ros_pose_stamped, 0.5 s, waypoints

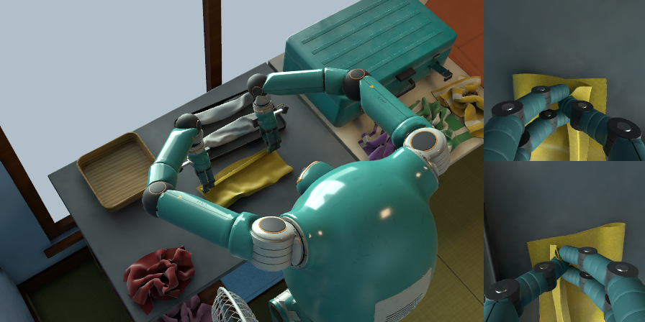R 443 -59 816, -42 1 -91, -91 1 42, 0, tips 0 -5 145, 12 3 146, -12 5 147. L 424 196 816, -42 1 -91, 91 -1 -42, 0, tips 0 3 144, 12 -4 147, -12 3 144. Base. Camera -393 620 2466, 43 -29 -85, -53 -85 2
right_pose: {position: {x: 0.4432, y: -0.0586, z: 0.8159}, orientation: {x: 0.685, y: -0.696, z: -0.157, w: 0.149}}
right_gripper: {position: 0.0000}
right_thumb: {thumb_x: 0.0000, thumb_y: -0.0047, thumb_z: 0.1447}
right_index: {index_x: 0.0115, index_y: 0.0031, index_z: 0.1460}
right_middle: {middle_x: -0.0115, middle_y: 0.0046, middle_z: 0.1471}
left_pose: {position: {x: 0.4244, y: 0.1965, z: 0.8156}, orientation: {x: -0.695, y: -0.686, z: 0.149, w: 0.154}}
left_gripper: {position: 0.0000}
left_thumb: {thumb_x: 0.0000, thumb_y: 0.0028, thumb_z: 0.1444}
left_index: {index_x: 0.0115, index_y: -0.0037, index_z: 0.1471}
left_middle: {middle_x: -0.0115, middle_y: 0.0034, middle_z: 0.1445}
base: {forward: 0.0000, left: 0.0000, turn_left: 0.000}

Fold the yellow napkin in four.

right_pose: {position: {x: 0.4506, y: -0.0582, z: 0.8175}, orientation: {x: 0.685, y: -0.696, z: -0.157, w: 0.149}}
right_gripper: {position: 0.0242}
right_thumb: {thumb_x: 0.0000, thumb_y: -0.0220, thumb_z: 0.1453}
right_index: {index_x: 0.0115, index_y: 0.0213, index_z: 0.1463}
right_middle: {middle_x: -0.0115, middle_y: 0.0206, middle_z: 0.1458}
left_pose: {position: {x: 0.4325, y: 0.1971, z: 0.8185}, orientation: {x: -0.695, y: -0.687, z: 0.148, w: 0.153}}
left_gripper: {position: 0.0239}
left_thumb: {thumb_x: 0.0000, thumb_y: 0.0230, thumb_z: 0.1455}
left_index: {index_x: 0.0115, index_y: -0.0218, index_z: 0.1461}
left_middle: {middle_x: -0.0115, middle_y: -0.0193, middle_z: 0.1462}
base: {forward: 0.0002, left: 0.0002, turn_left: 0.000}
